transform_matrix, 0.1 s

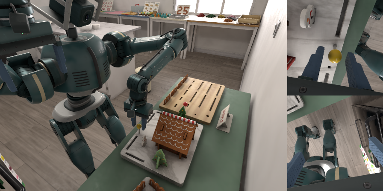R 270 -239 393, 0 0 -100, 0 -100 0, 110. L 347 31 71, -1 1 -100, -98 -18 1, 37. Base. Camera 700 -355 573, -54 64 -55, 77 64 -1
right matrix: 1.000 -0.001 0.000 0.270 -0.001 -1.000 0.001 -0.239 0.000 -0.001 -1.000 0.393; gripper: 0.110
left matrix: 0.184 -0.983 -0.008 0.347 -0.983 -0.184 0.006 0.031 -0.007 0.007 -1.000 0.071; gripper: 0.037
base: 0.000 0.000 0.000

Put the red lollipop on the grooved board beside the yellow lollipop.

left matrix: 0.183 -0.983 -0.007 0.349 -0.983 -0.183 0.006 0.035 -0.007 0.006 -1.000 0.097; gripper: 0.040
